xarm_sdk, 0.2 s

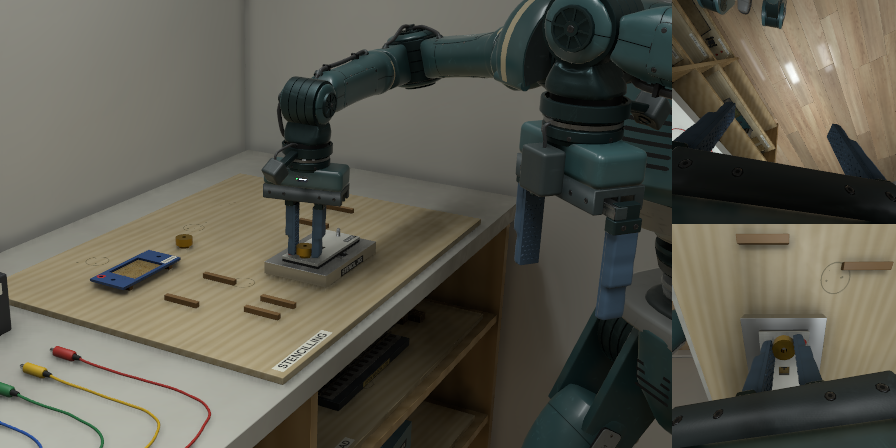R 352 -356 54, 0 -1 -100, 80 -61 1, 23. L 342 238 245, 0 0 -100, 0 100 0, 110. Base. Camera 819 887 567, -36 -87 -34, -93 37 2
right.set_servo_cartesian([352.4, -356.1, 53.8, 179.6, 0.3, 52.7])
right.set_gripper_position(181)
left.set_servo_cartesian([342.0, 238.1, 245.4, -180.0, 0.0, -179.9])
left.set_gripper_position(850)
base.move(0.0, 0.0, 0.0)

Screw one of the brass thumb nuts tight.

right.set_servo_cartesian([352.3, -356.1, 54.8, 179.1, 0.3, 52.3])
right.set_gripper_position(105)
left.set_servo_cartesian([341.6, 238.2, 245.5, -180.0, 0.0, -179.9])
base.move(-0.1, 0.0, 0.0)
